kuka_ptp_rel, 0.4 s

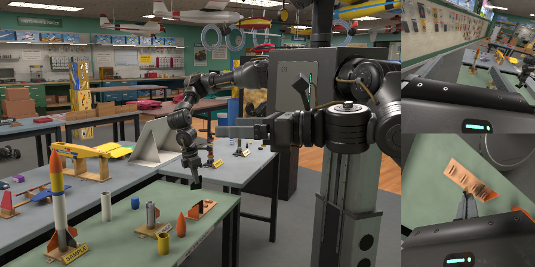R joints 74 61 -113 112 -67 -11 135, 323 -419 146, -21 -2 -98, -8 100 0, 1. L joints 4 52 26 135 -51 0 -101, 482 313 537, 74 -67 -7, -67 -74 -4, 110. Torso joints 869. Base. Camera 747 910 668, -31 -93 -22, -95 32 0

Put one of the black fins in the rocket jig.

R: PTP_REL {A1 1.91, A2 -5.46, A3 0.01, A4 -0.72, A5 -3.71, A6 -1.06, A7 -11.17}
R: GRIP(0.3)
